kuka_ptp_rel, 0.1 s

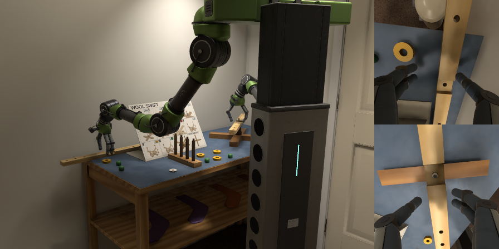R joints 6 33 84 30 -92 127, 685 -238 935, 2 -7 -100, -60 -80 4, 58, tips 0 -38 145, 12 37 147, -12 37 147. L joints 33 31 71 9 -62 167, 624 557 845, 0 0 -100, 93 36 0, 74, tips 0 46 145, 12 -45 147, -12 -45 147. Torso joints 598. Base. Camera -1122 770 1351, 91 -35 -21, -35 -94 0

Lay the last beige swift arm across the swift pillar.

R: GRIP(59.8)
L: GRIP(75.1)
